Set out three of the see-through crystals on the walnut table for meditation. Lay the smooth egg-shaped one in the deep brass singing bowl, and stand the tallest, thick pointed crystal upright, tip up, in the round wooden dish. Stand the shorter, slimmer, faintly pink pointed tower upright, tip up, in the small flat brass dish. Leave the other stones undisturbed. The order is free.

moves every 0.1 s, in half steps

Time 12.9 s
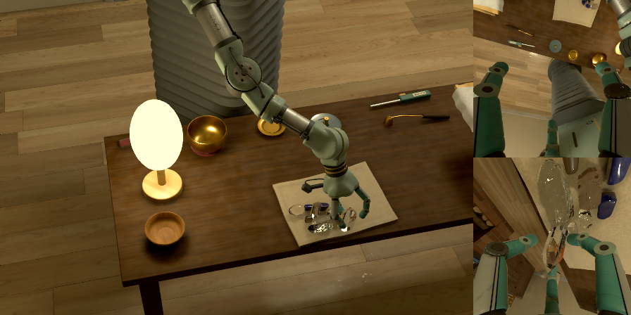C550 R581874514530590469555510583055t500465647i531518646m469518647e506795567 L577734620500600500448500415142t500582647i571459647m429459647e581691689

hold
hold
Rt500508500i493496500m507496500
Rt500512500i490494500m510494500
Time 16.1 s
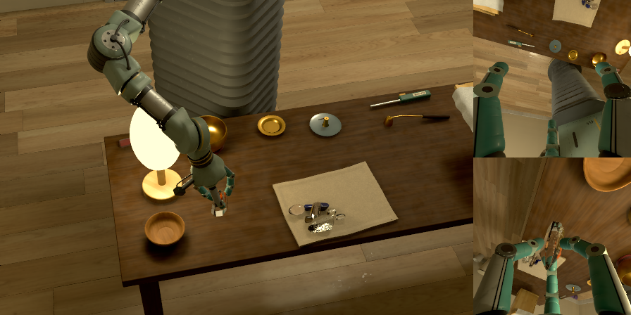C550 R491849508528596497480509598029t500477646i519511646m480511646e427760551 L577734620500600500448500415142t500582647i571459647m429459647e581691690

R350514493502466502500
R352520491502466502500
R358534492502468500500
R370550493502472500500
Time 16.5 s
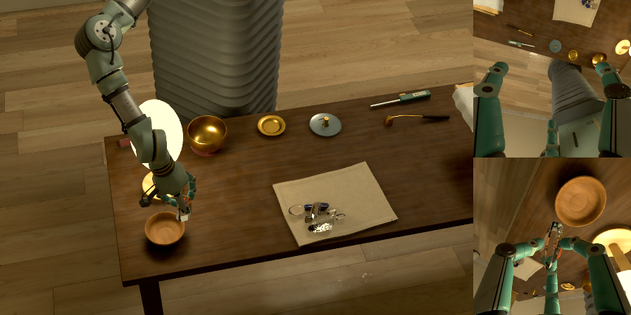C550 R467853507527596504463507593029t500477646i519511646m480511646e421754554 L577734620500600500448500415142t500582647i571459647m429459647e581691690

R396562496502478500500
R430566500500486500500i489490493
R462552502500492500500
R481532504
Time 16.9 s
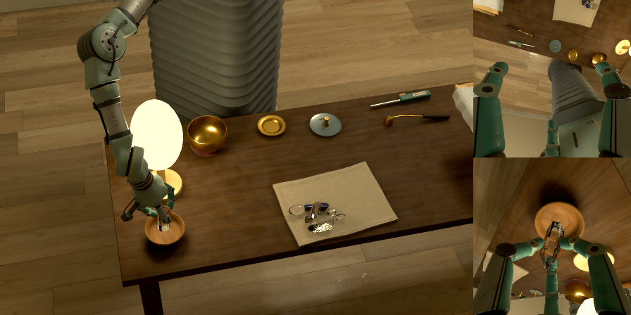C550 R456864506527596507456506589029t500477646i519510645m480511646e422760554 L577734620500600500448500415142t500582647i571459647m429459647e581691690

hold
R498500504
hold
hold
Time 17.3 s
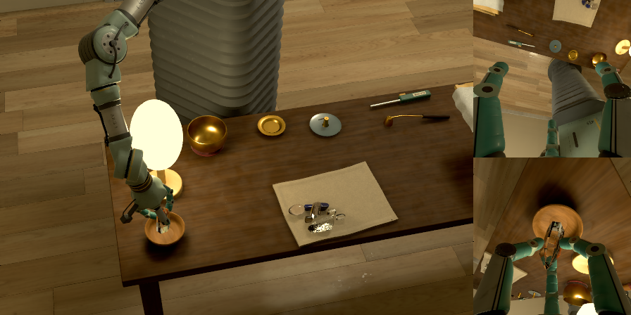C550 R456865506527596507455506589029t500477646i519510645m480511646e423761553 L577734621500600500448500415142t500582647i571459647m429459647e581691690

hold
hold
R502496502
R502496500
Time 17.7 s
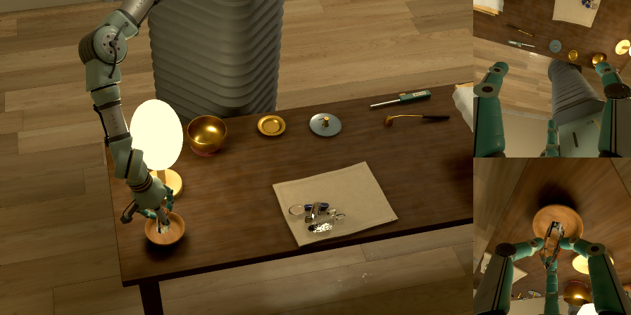C550 R456865506527596507455506589029t500477646i519510645m480511646e423762553 L577734620500600500448500415142t500582647i571459647m429459647e581691690

hold
hold
R500496504i489491494m511489493
R500496504
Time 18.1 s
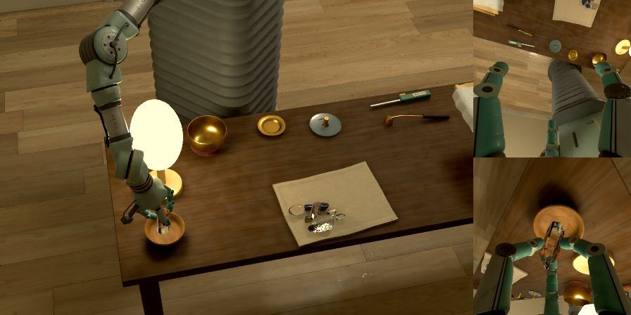C550 R456865506527596507455506589029t500477646i519510645m480510646e423762553 L577734620500600500448500415142t500582647i571459647m429459647e581691690

hold
R500496504
R499502506499500494500
R497510510499500490500
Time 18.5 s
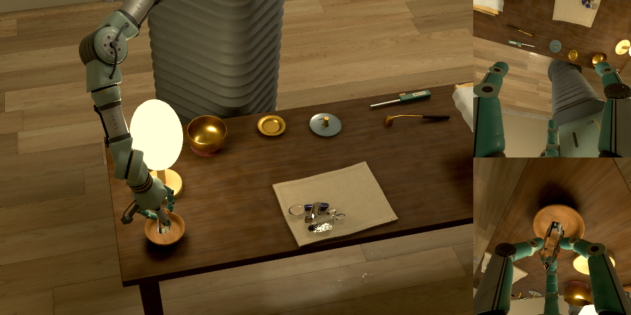C550 R456865506528596507456507589029t500476646i519510645m480510645e423762553 L577734620500600500448500415142t500582647i571459647m429459647e581691690

R495520511500500486500
R495530511500500486500
R497534510
R499532506
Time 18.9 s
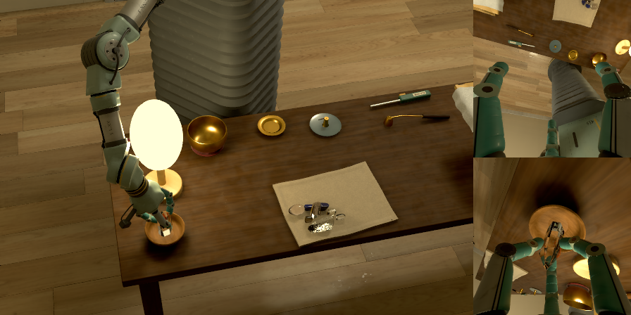C550 R456871507535593507456510589029t500476646i519510645m480510645e424767554 L577734620500600500448500415142t500582647i571459647m429459647e581691690

R500526504
R500520504
hold
hold
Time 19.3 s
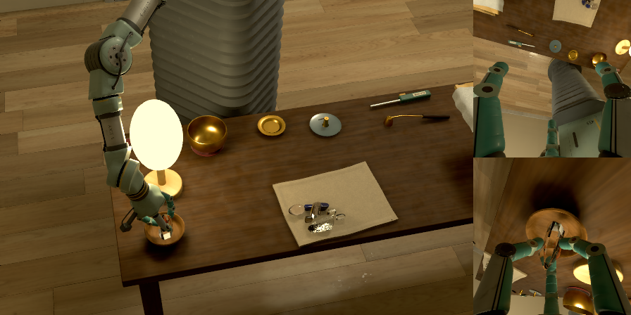C550 R456874507535593506456510589029t500476646i519510645m480510646e425770554 L577734621500600500448500415142t500582647i571459647m429459647e581691690

Rt500514494i491491495m511490494
hold
hold
R500496502
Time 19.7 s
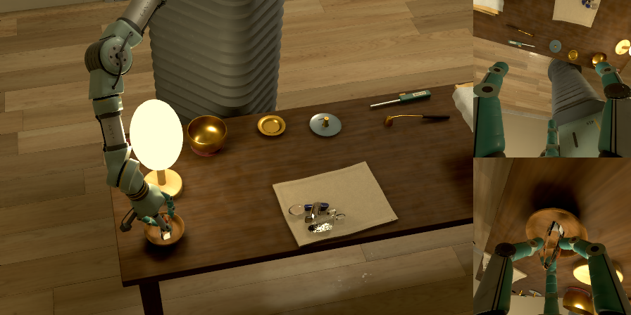C550 R456874507535593506456510589029t500476646i519510645m479510646e425770554 L577734621500600500448500415142t500582647i571459647m429459647e581691689

hold
hold
hold
hold
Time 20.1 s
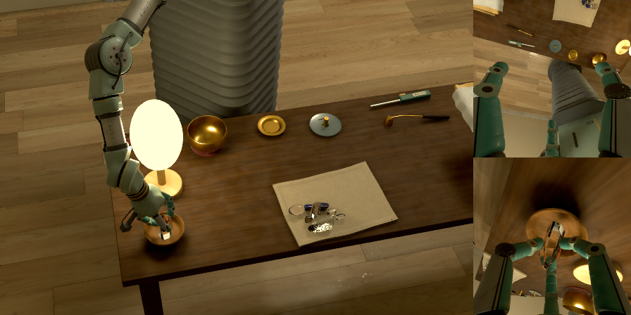C550 R456874507535593506456510589029t500476646i519510645m480510646e425770554 L577734620500600500448500415142t500582647i571459647m429459647e581691689

R500496504
hold
hold
hold
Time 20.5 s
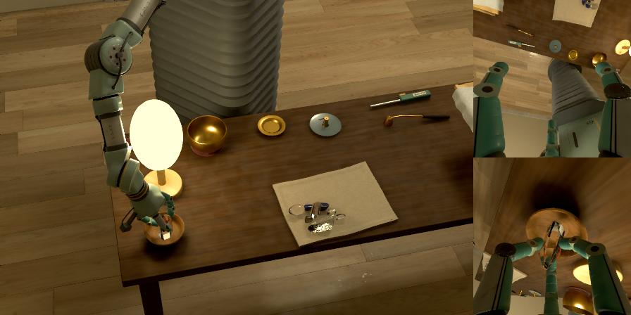C550 R456874507535593506456510589029t500476646i519510645m480510646e425770554 L577734620500600500448500415142t500582647i571459647m429459647e581691689

hold
hold
Rt500515493
Rt500512495i493492497m509492496
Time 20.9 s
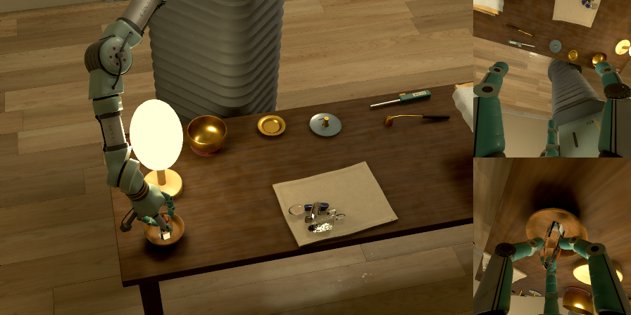C550 R456874507535593506456510589029t500476646i519510645m480510646e425770554 L577734620500600500448500415142t500582647i571459647m429459647e581691690

R500498504t500505499i497497499m504497499
R500502504t500499500i501500500m499500500
Rt500498500i502501500m499501500
Rt500497500i503501500m498501500
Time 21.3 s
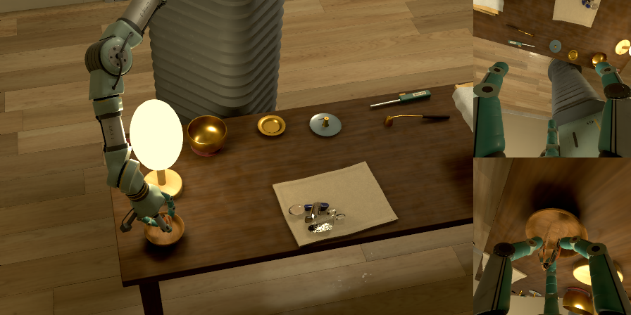C550 R456874507535593506456510589034t500474647i521511645m478511646e425770554 L577734621500600500448500415142t500582647i571459647m429459647e581691690

Rt500496500i504502500m497502500
Rt500491500i508505501m492505500
Ri508505501m493505500
Ri506504501m495504500
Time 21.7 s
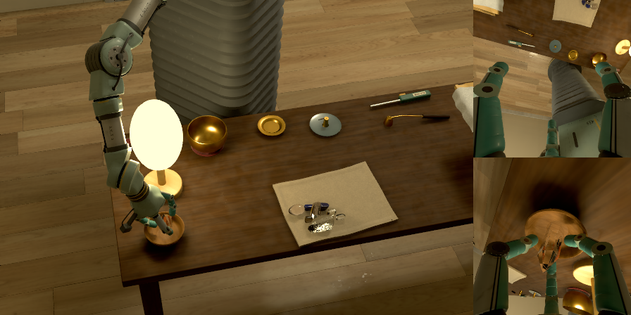C550 R456875507535593507456510589051t500465647i528515646m471516646e425771554 L577734620500600500448500415142t500582647i571459647m429459647e581691689

Ri503503500m498503500
hold
R500496504i501501500
hold
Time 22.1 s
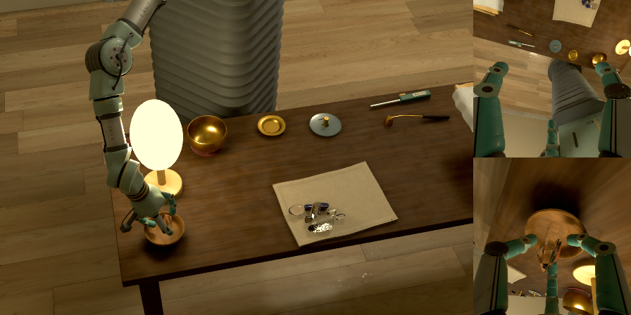C550 R456874507535593507456510589055t500464647i530518646m470518646e425771554 L577734620500600500448500415142t500582647i571459647m429459647e581691690

hold
hold
hold
R498496504
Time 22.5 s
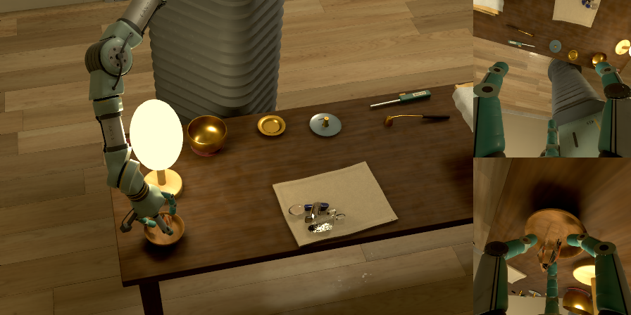C550 R456874507535593507456510589055t500464647i530518646m470518646e425771554 L577734620500600500448500415142t500582647i571459647m429459647e581691690

R497496506
hold
hold
hold
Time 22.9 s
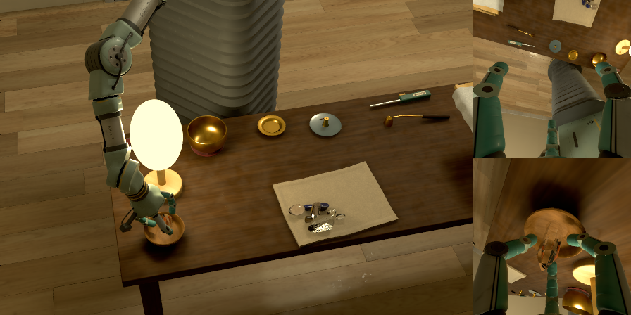C550 R456874507535593507456510589055t500464647i530518646m470518646e425770554 L577734620500600500448500415142t500582647i571459647m429459647e581691690

R500476504t500503500i498499500m502499500
R500452504t500504499i496498499m504497499
R504416502498496502500t500503500i498499500m502499500
R513390506494492503500t500504499i495497499m505497499
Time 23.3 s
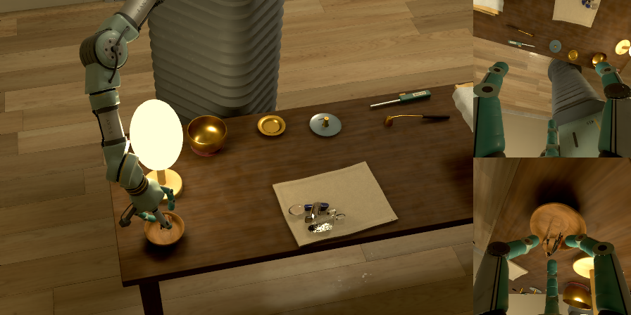C550 R456867507534594506455510589048t500468646i528516646m472516646e423765554 L577734620500600500448500415142t500582647i571459647m429459647e581691690

R535376510489484507500t500499500i501500500m500500501
R561376515485476510500t500499501i501500501
R590394518483472512500t500499501
R612416521480468514500
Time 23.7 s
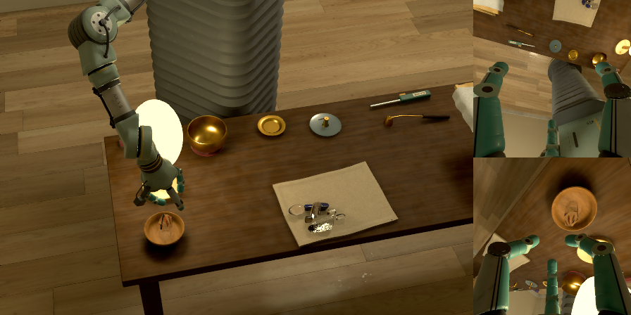C550 R466849509529596503444514582048t500468647i528516647m473516647e419749555 L577734621500600500448500415142t500582647i571459647m429459647e581691690

R630444523480468516500
R641464520478468516500
R645480521478468516500
R645488519478470516500
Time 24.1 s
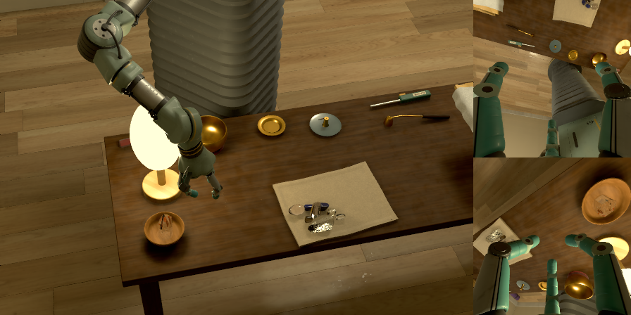C550 R488844513520598497429517568048t500468647i528516647m473516647e422754553 L577734620500600500448500415142t500582647i571459647m429459647e581691689

R647492521480470518500
R647494521482470518500
R648494523482468520500
R648494523484468520500
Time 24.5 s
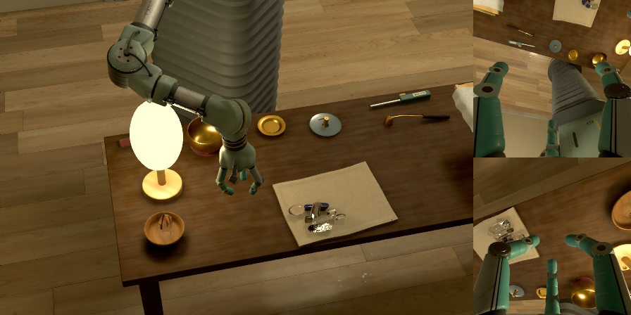C550 R511844516512599490417515553048t500468647i528516647m472516647e437770549 L577734620500600500448500415142t500582647i571459647m429459647e581691689

R650492523484468520500
R650494523484468520500
R648498525486468520500
R646508525486468520500e673508504
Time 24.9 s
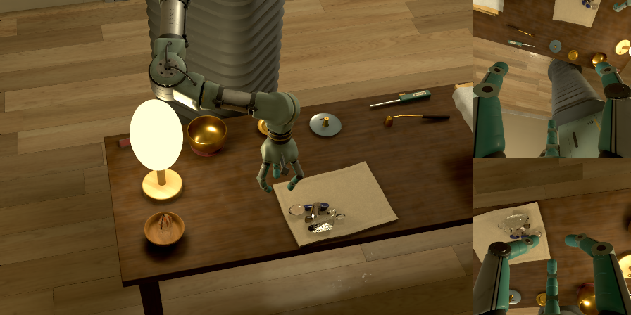C550 R534844519503599484407509537048t500468647i528516647m472516647e461778547 L577734620500600500448500415142t500582647i571459647m429459647e581691690

R642524526487468523500e680496515
R632544523487468523500e676496528
R611568519490470521500e662506541
R585588514490474517500
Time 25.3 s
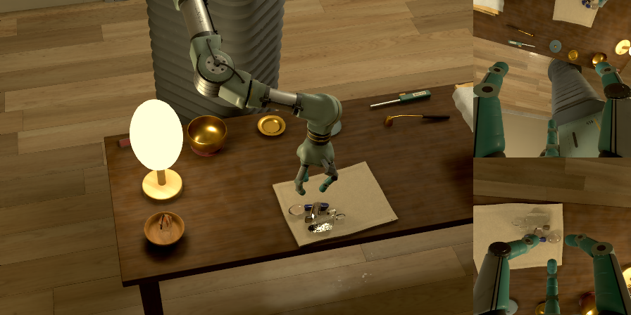C550 R555852522494597478402498520048t500468647i528516647m472516647e488778551 L577734621500600500448500415142t500582647i571459647m429459647e581691689

R553588510493482511500
R527576507
R509548505
hold
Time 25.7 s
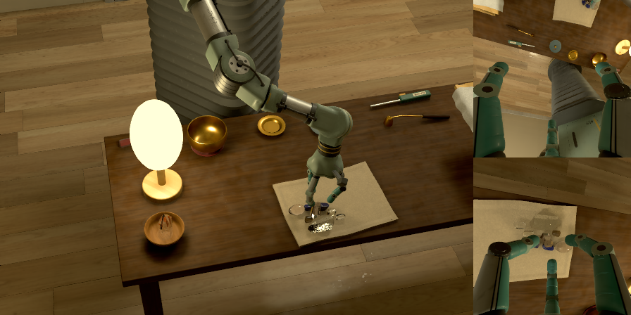C550 R560864523491597475401495514048t500468647i528516647m472516647e501783557 L577734620500600500448500415142t500582647i571459647m429459647e581691689

R500506504
hold
hold
hold
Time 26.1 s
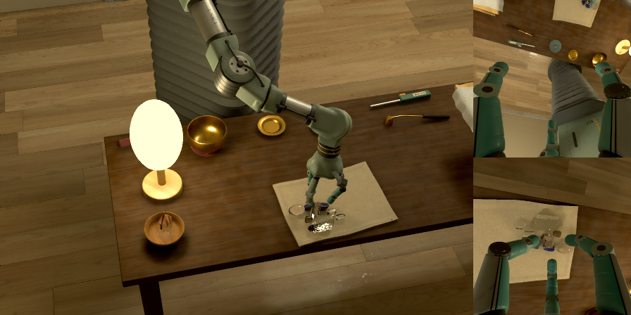C550 R560865523492597475401495514048t500468647i528516647m472516647e501784558 L577734620500600500448500415142t500582647i571459647m429459647e581691689

R500510504500502500500t500506500i495497500m505497500
R500522504500504500500
R502536504t500503499i497498499m503498499
R501540506500504500500t500507498i491495497m509495497
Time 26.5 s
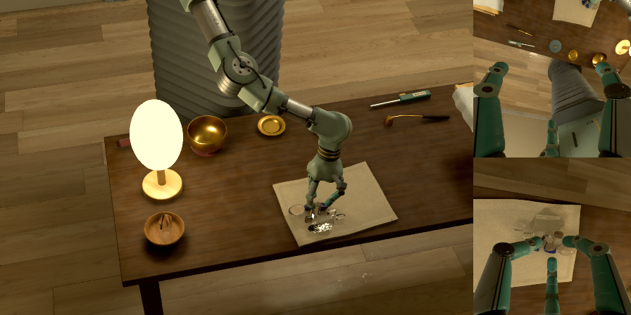C550 R560870523491597476401495516035t500474646i522513646m478512646e503787560 L577734620500600500448500415142t500582647i571459647m429459647e581691689

R500540504t500501500i499500500m501500500
R500536504t500499501m499501501
R498524504t500497501
hold
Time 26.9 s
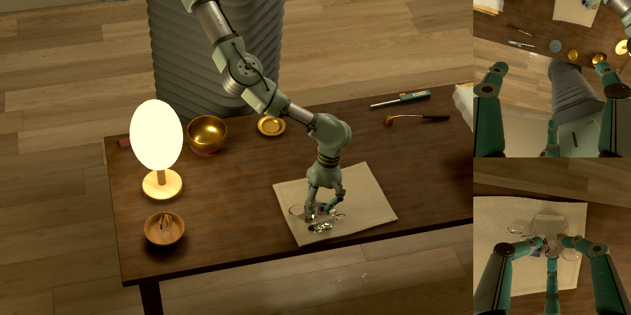C550 R560875523491597476402495517036t500474647i523513647m478513647e506789563 L577734620500600500448500415142t500582647i571459647m429459647e581691689

hold
hold
hold
Rt500509500i493496500m508495500
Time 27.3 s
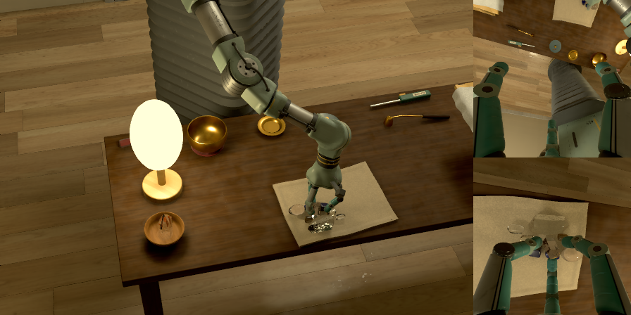C550 R560875523491597476402495517036t500474647i523513647m478513647e506790563 L577734620500600500448500415142t500582647i571459647m429459647e581691689

Rt500513500i490494500m511494500
Ri490494500m510494500
Rt500504498i494497498m506496497
Rt500506496i491495495m509494494
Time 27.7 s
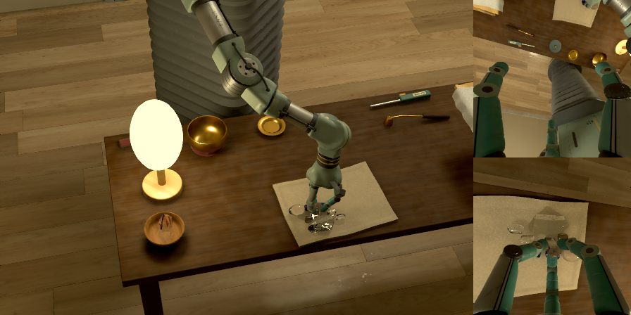C550 R560875523491597476402495517018t500483647i515509647m486508647e506790563 L577734620500600500448500415142t500582647i571459647m429459647e581691689

Rt500511494i486492491m514492491
R498484502i487493493m513493493
R498466504
R494444515
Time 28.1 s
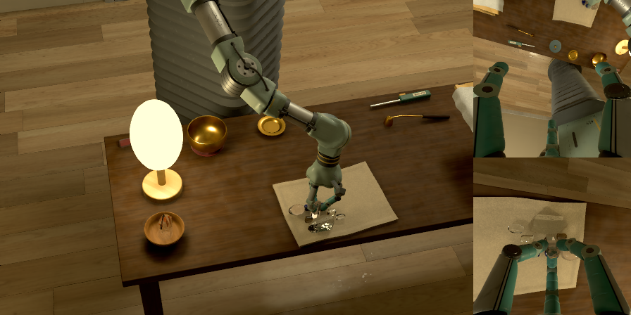C550 R560873523491597476402495517016t500484646i514508646m486508646e505789562 L577734620500600500448500415142t500582647i571459647m429459647e581691689

R487428541500502498500
R475430574500506498500e447458456
R464448605502508498500e444466461
R455470626504510498500
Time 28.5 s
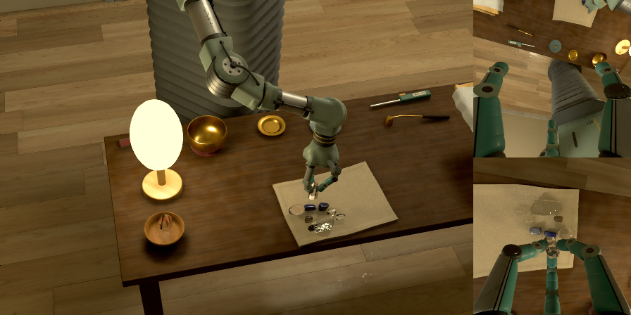C550 R557864534492597476402497519016t500484646i514508646m486508646e496783555 L577734620500600500448500415142t500582647i571459647m429459647e581691689

R450488637506512499500i489492493
R449496641506514499500
R449502641506514499500e480508498
R451504641506512499500e492506501
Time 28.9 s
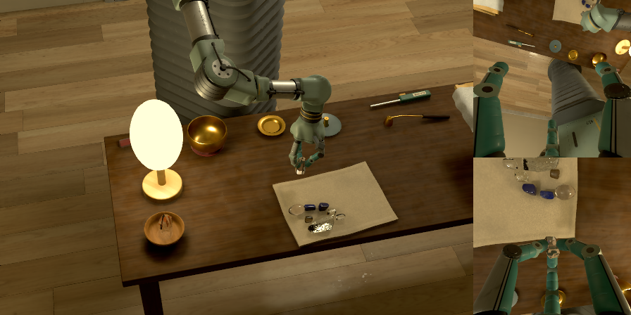C550 R549863556492597479404497526016t500484646i515508646m487508646e489783553 L577734620500600500448500415142t500582647i571459647m429459647e581691689

R451504641506512499500
R452504639504512498500e509512507
R452504639504514500500e517514510
R452506639504512500500e529512513
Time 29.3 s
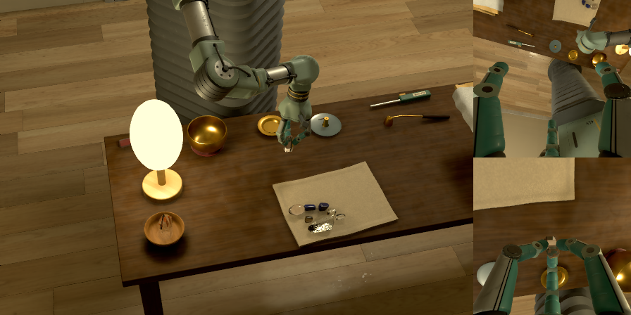C550 R541865578491598482406498533016t500484646i515508646m487508646e490784553 L577734620500600500448500415142t500582647i571459647m429459647e581691689

R452506639506512501500e536514518
R454510638506512499500e546514523
R455516632504512498500e555514529
R458522616i488493494m511492494e555518530
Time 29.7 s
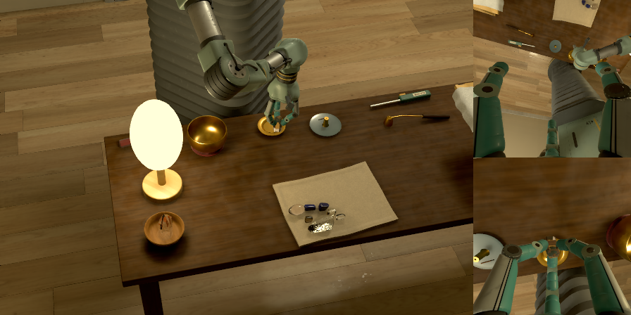C550 R534867600491598485408497539016t500484646i515508646m487508646e496786557 L577734621500600500448500415142t500582647i571459647m429459647e581691689

R468528589502506500500e545520529
R479526558e531516524
R488516533
hold
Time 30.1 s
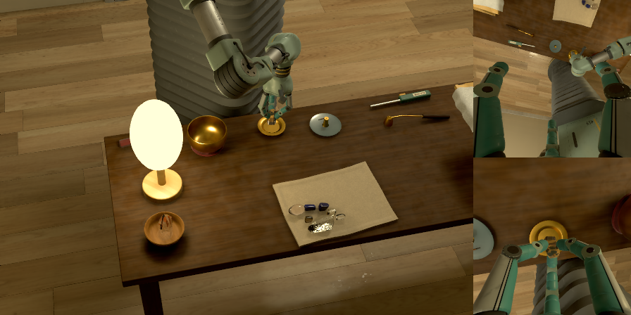C550 R531871609490598486409497540016t500484646i514508646m487508646e502789561 L577734621500600500448500415142t500582647i571459647m429459647e581691689

hold
hold
hold
hold
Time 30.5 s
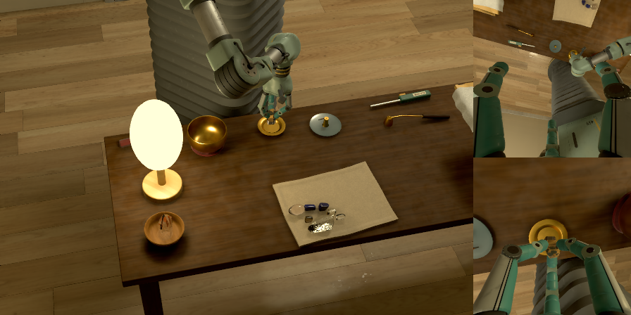C550 R530871609490599486409497540016t500484646i514508646m487508646e502789561 L577734620500600500448500415142t500582647i571459647m429459647e581691689

hold
R500498500
hold
hold
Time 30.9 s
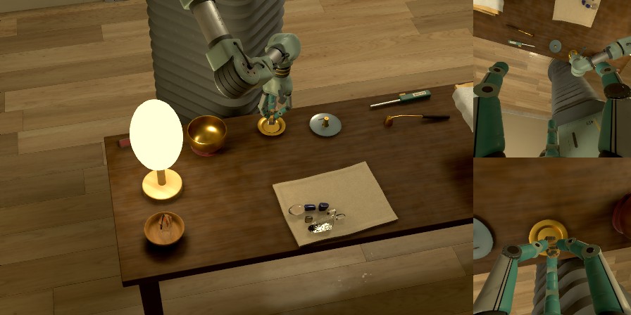C550 R531871609490599486409497540016t500484646i514508646m487508646e502789561 L577734620500600500448500415142t500582647i571459647m429459647e581691689

hold
R500510502
R500522502
R500526502
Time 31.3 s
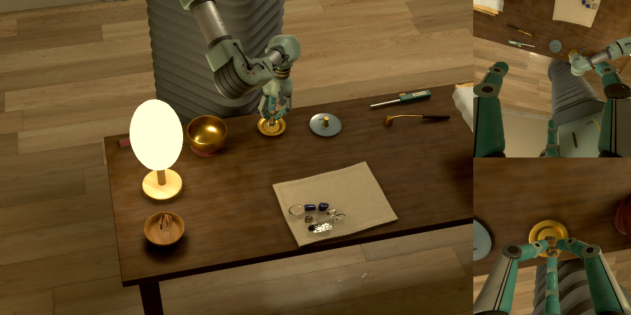C550 R531873609490599486409497540016t500484646i514508646m487508646e502790562 L577734621500600500448500415142t500582647i571459647m429459647e581691689

R500522502
R500514502
hold
hold
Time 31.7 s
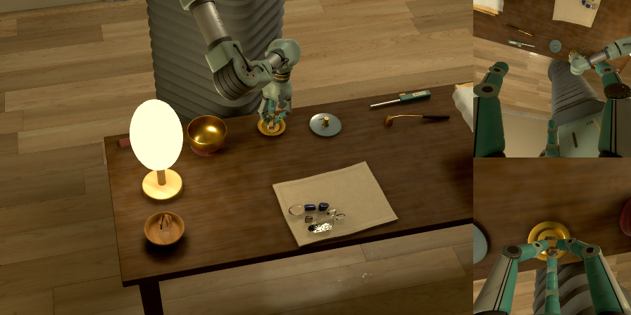C550 R531876609490599486409497540016t500484646i514508646m487508646e502792562 L577734620500600500448500415142t500582647i571459647m429459647e581691689

hold
hold
Rt500505498i494496497m506496497
Rt500501500i499500500m501500500
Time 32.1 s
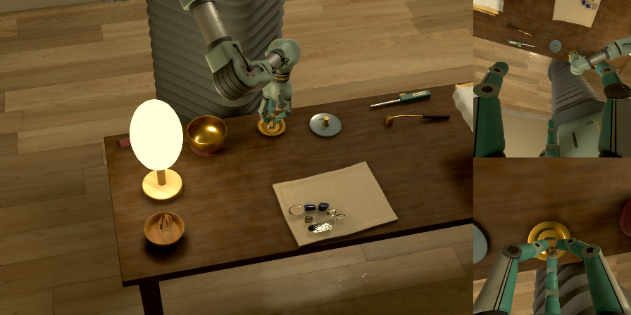C550 R531876609490599486409497540016t500484646i515508646m486508646e502792562 L577734621500600500448500415142t500582647i571459647m429459647e581691689

Rt500499500i501501500m499501500
Rt500497500i502501500m498501500
Rt500496499i503501499m497501499
Rt500492500i507504500m492504500
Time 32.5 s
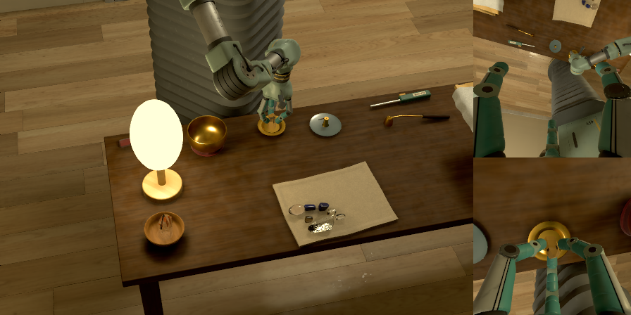C550 R531876609490599486409497540023t500480646i517510646m484509646e502792562 L577734620500600500448500415142t500582647i571459647m429459647e581691689

Rt500492500m492505500
Ri505503501
Rt500497500m497502500
Ri502501500
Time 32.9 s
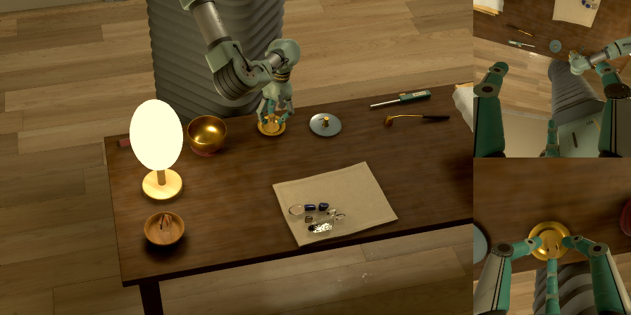C550 R531876609490599486409497540038t500473646i523513646m477514646e502792562 L577734620500600500448500415142t500582647i571459647m429459647e581691689

Ri501501500
hold
hold
R500478502t500497500i503502500m497502500
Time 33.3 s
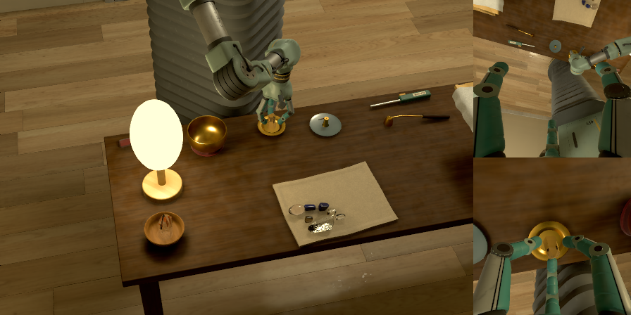C550 R531876609490599486409497540039t500472646i524514646m476514646e502792562 L577734620500600500448500415142t500582647i571459647m429459647e581691689

R500456500
R501426490
R505410472502498500500
R511420437504494498500
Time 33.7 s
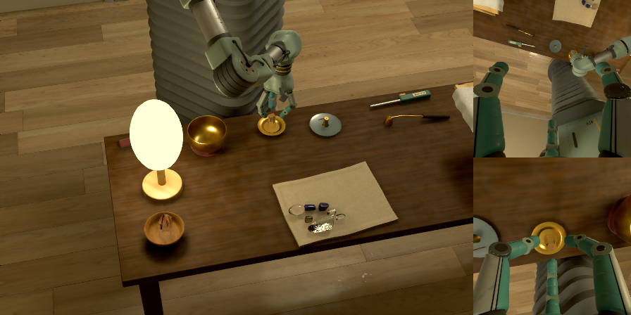C550 R531865606491599486408497540046t500470646i527516646m473516646e502786559 L577734621500600500448500415142t500582647i571459647m429459647e581691689

R517446401504492498500
R520474376506488499500
R524490364508486497500
R524500360508486497500
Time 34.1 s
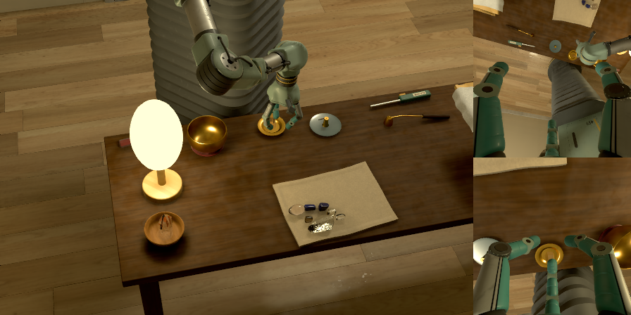C550 R535861587492599490406496534046t500469646i527516646m473516646e492777552 L577734620500600500448500415142t500582647i571459647m429459647e581691689

R526506360509486495500
R526508360507486495500
R524510360507486495500
R524508360507484495500
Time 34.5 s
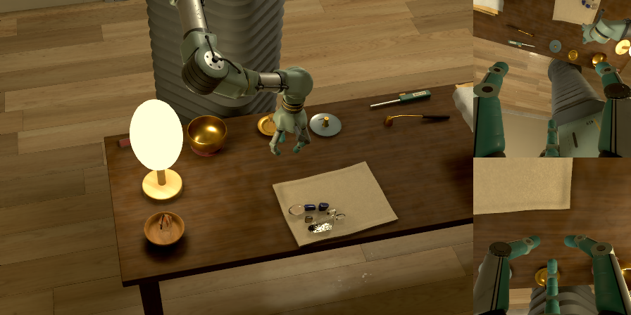C550 R540863564495600494404497526046t500469646i527516646m473516646e483773548 L577734620500600500448500415142t500582647i571459647m429459647e581691689

R524508358507484495500
R524510358507484495500
R526514360507486493500
R526518366507488495500
